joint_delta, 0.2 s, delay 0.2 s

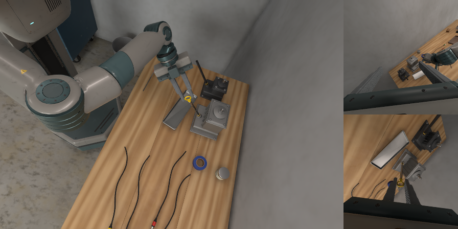R joints 90 10 -94 97 -129 87 -36, 711 48 201, 61 -3 -79, 65 59 48, 26. L joints 93 65 -45 133 79 -89 -140, 556 296 519, 80 -23 -55, -36 -92 -14, 128. Torso joints 771. Camera 752 -353 807, -8 44 -90, 87 47 15

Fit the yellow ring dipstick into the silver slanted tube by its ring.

R488491493474490483492474 L497500499496498503496500
